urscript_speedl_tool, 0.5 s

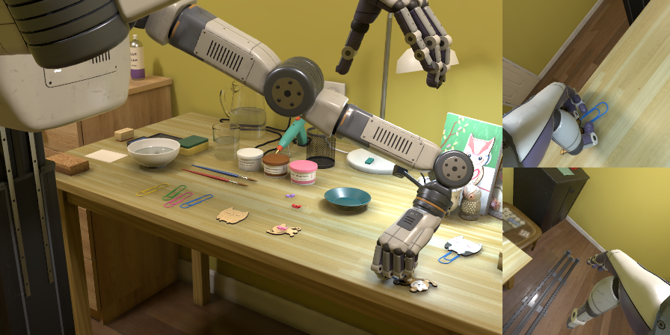R 167 142 717, 0 100 0, 86 0 -50, 96, tips 15 -12 123, 21 106 124, 4 106 125, -13 107 122, -28 104 102. L 262 576 956, 1 100 0, 84 0 54, 9, tips 18 -28 107, 18 -60 108, 6 -44 71, -10 -40 62, -21 -39 57. Base. Camera 573, 0 35 94, 100 0 0

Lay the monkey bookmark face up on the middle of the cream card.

speedl(in_tool([0.000, 0.000, 0.000, 0.00, 0.00, 0.00]), a=5) # right
rq_move(0) # right
set_thumb([0.000, 0.000, 0.000]) # right
set_index([0.000, 0.000, 0.000]) # right
set_middle([0.000, 0.000, 0.000]) # right
set_ring([0.000, 0.000, 0.000]) # right
set_little([0.000, 0.000, 0.000]) # right
speedl(in_tool([-0.002, 0.003, -0.021, 0.00, 0.00, 0.00]), a=5) # left
rq_move(255) # left
set_thumb([0.000, 0.000, 0.000]) # left
set_index([0.000, 0.000, 0.000]) # left
set_middle([0.000, 0.000, -0.009]) # left
set_ring([0.000, -0.001, -0.008]) # left
set_little([-0.001, -0.002, -0.004]) # left
set_base([0.000, 0.000, 0.000])
